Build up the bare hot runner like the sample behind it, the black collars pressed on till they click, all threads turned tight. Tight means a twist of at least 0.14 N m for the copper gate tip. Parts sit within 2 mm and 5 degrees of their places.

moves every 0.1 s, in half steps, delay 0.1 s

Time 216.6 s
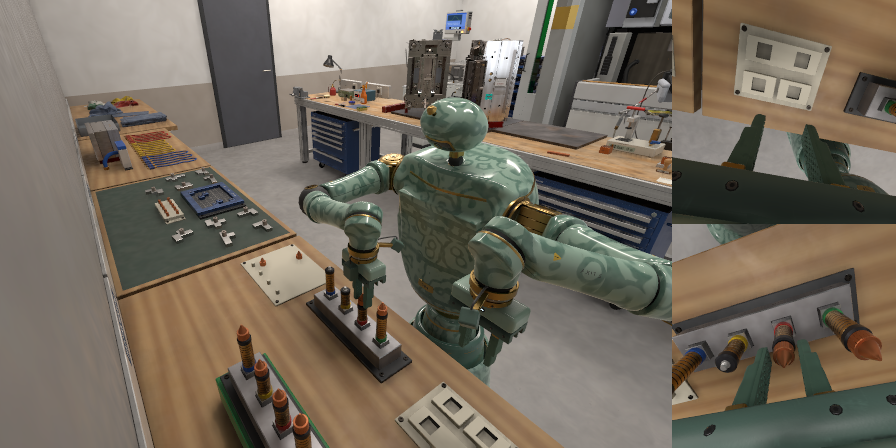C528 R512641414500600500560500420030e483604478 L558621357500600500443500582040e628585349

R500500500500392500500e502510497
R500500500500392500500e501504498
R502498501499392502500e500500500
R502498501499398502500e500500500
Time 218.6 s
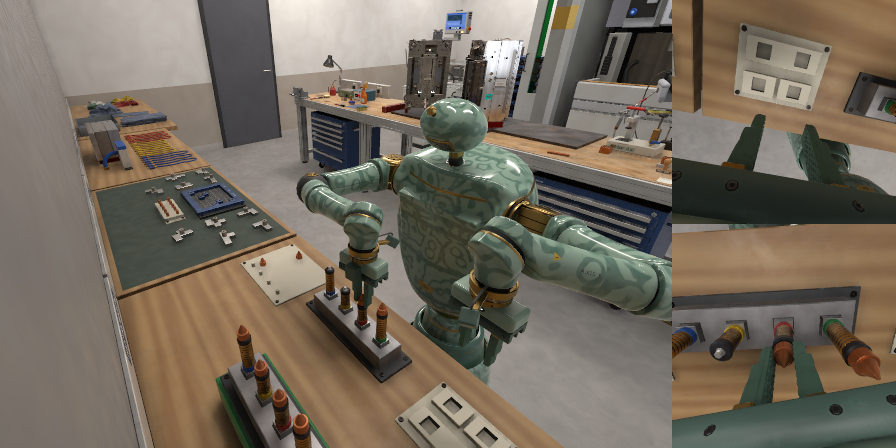C528 R512641414500600500563500422021e482594479 L558621357500600500443500582040e628585349

R500500500500612500500
R500500500501610498500
R502500501500612500500e507464505
R501500503500610500500
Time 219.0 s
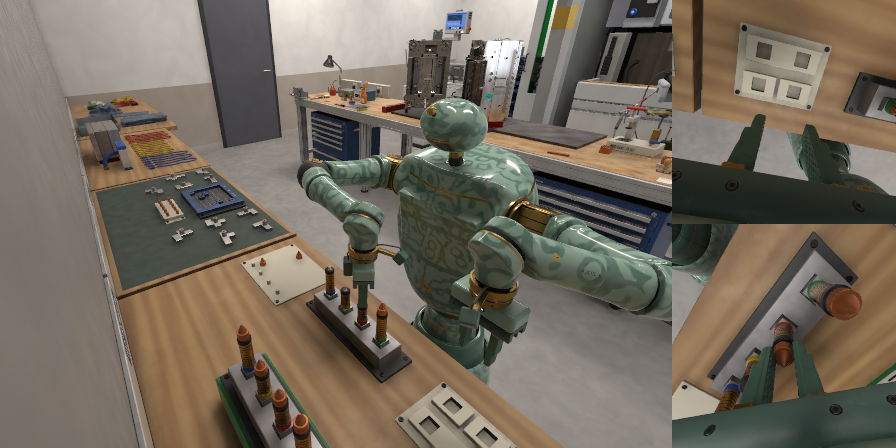C528 R512641414500600500473500404021e483582480 L558621357500600500443500582040e628585349

R499502502500610500500
R500502500500610500500
R502502501500612500500
R501502503500612500500
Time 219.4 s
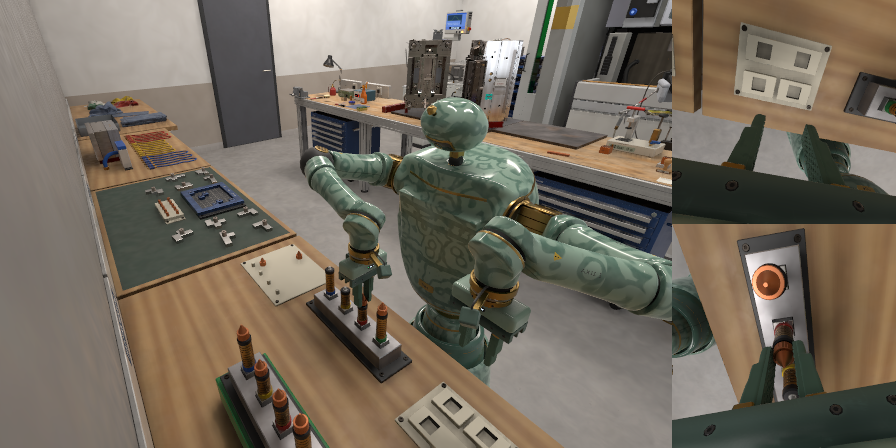C528 R512641414500600500416500445021e485575480 L558621357500600500443500582040e628585349

R501502503500612500500
R499502502500610500500
R499502502500610500500e532454496
R501502503500610500500
